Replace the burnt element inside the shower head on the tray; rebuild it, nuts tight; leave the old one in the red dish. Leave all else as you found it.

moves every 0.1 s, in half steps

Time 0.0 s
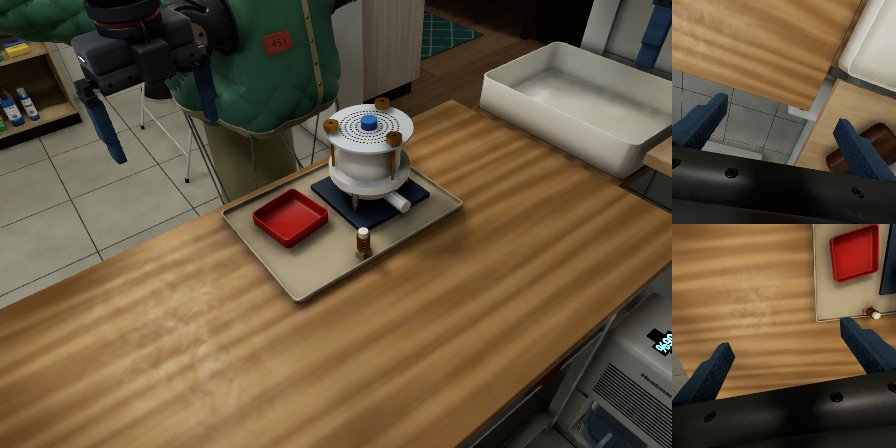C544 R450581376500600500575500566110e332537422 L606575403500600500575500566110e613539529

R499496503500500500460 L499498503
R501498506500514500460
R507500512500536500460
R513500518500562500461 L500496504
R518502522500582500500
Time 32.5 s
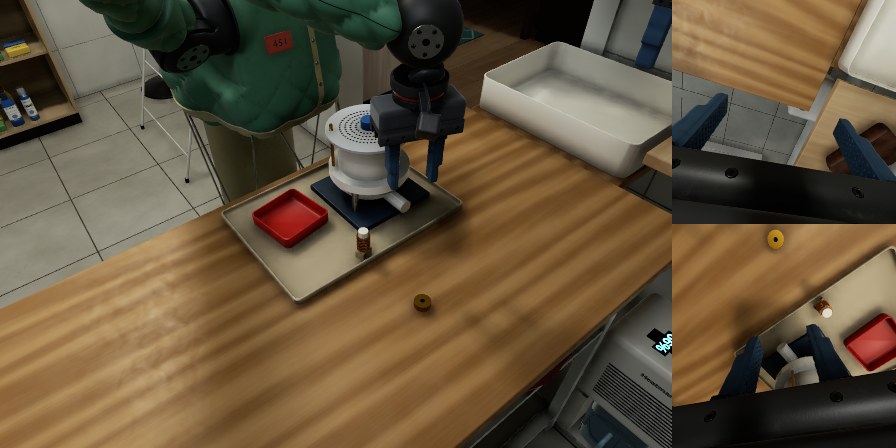C544 R525611391500600500401500486047e407509408 L606574404500600500575500566110e613539529

R487466606500596500500e502468531
R487482599501594502500e501488513
R490492588503594501500e507496503
R492504568502588499500e511502496
R495512545500572500500e514508489
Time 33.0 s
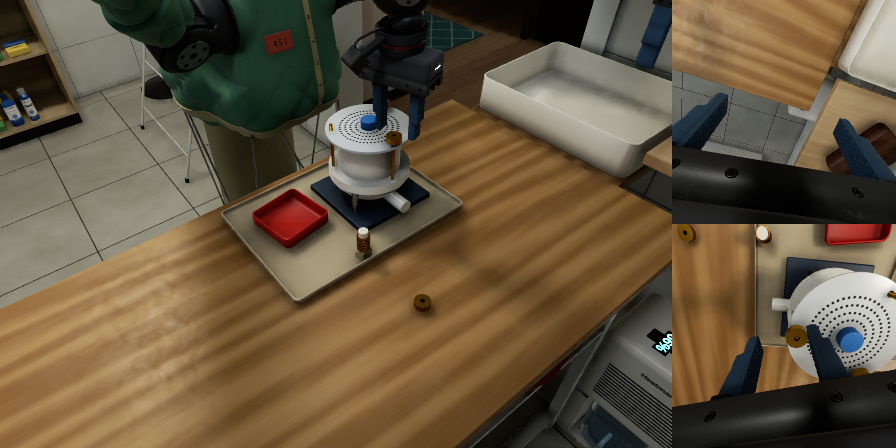C544 R523607414500600500424500565047e405503415 L606574403500600500575500566110e613539529

R497512525500548500500e518512487
R499504510500522500500e516512488
Re514508489
hold
hold
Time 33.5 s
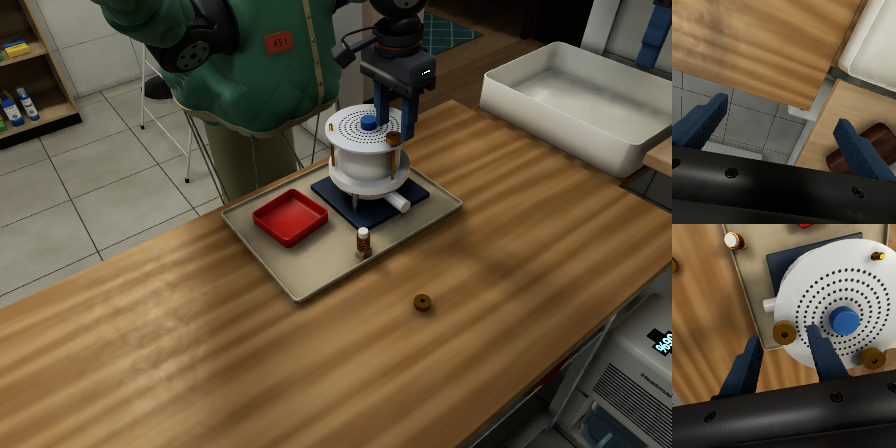C544 R522609417500600500440500580047e405503414 L606574403500600500575500566110e613539529

R499510503e516518481
R499520503e516530472
R499522503e514534466
R499516503e512532469
hold
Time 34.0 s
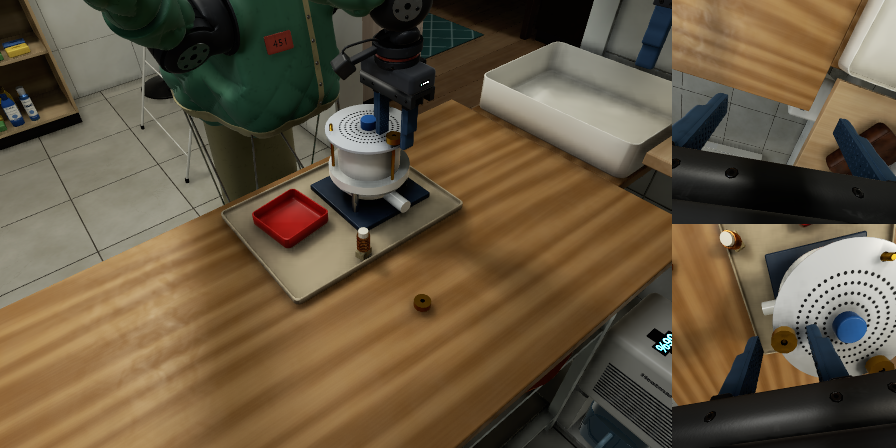C544 R522613417500600500440500580047e405508410 L606575403500600500575500566110e613539529

R498502504
R500496504
hold
hold
hold
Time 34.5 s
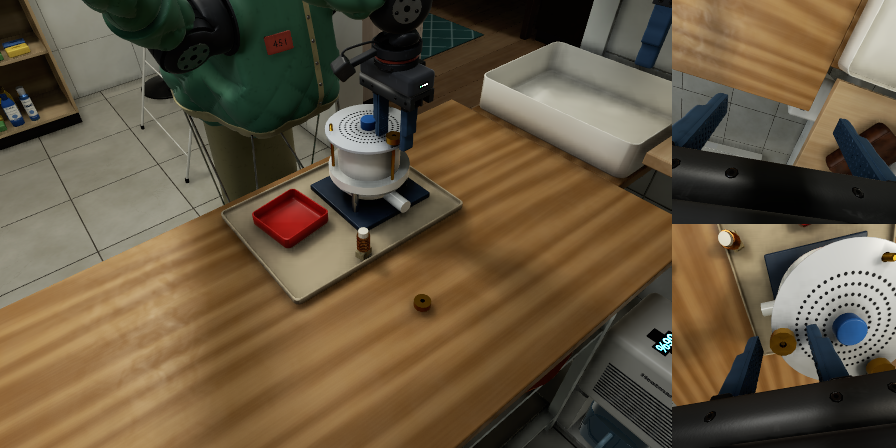C544 R522614417500600500440500580047e405509409 L606574404500600500575500566110e613539529

R498498501
R500498500
hold
hold
hold
R499496503500500500467
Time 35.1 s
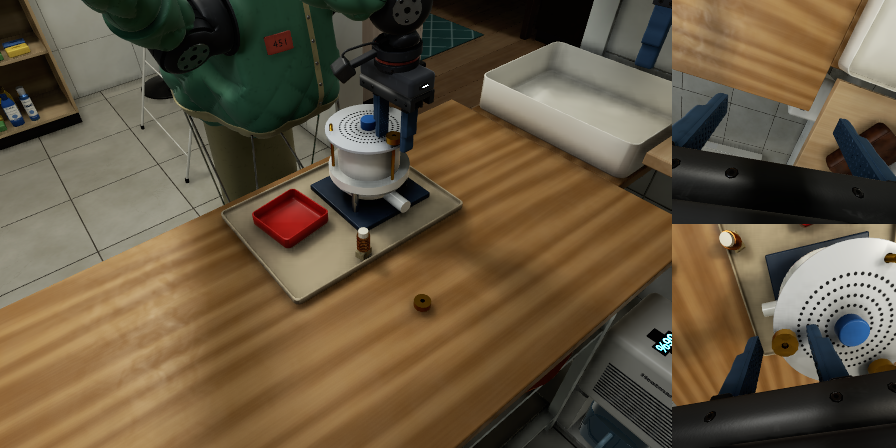C544 R522614417500600500440500580047e405509409 L606575403500600500575500566110e613539529

hold
hold
hold
hold
hold
